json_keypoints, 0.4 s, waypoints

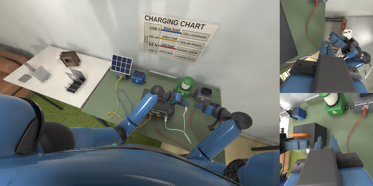R 442 -307 225, 59 39 -71, 14 -91 -39, 28. L 432 -224 239, 3 -87 -49, -20 -48 85, 6. Base. Camera 98 12 829, 53 9 -84, 17 -99 0
{"right": {"points": [371.7, -354.6, 310.2, 438.9, -285.6, 234.7, 445.4, -329.2, 215.8]}, "left": {"points": [428.3, -119.7, 297.5, 429.1, -230.7, 250.0, 434.4, -217.9, 227.5]}, "base": [0.0, 0.0, 0.000]}

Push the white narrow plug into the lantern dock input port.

{"right": {"points": [411.5, -321.7, 312.6, 479.1, -245.4, 245.0, 487.4, -287.2, 223.0]}, "left": {"points": [514.7, -127.9, 288.8, 530.4, -236.8, 239.8, 536.0, -226.8, 223.4]}, "base": [0.1, 0.1, 0.000]}
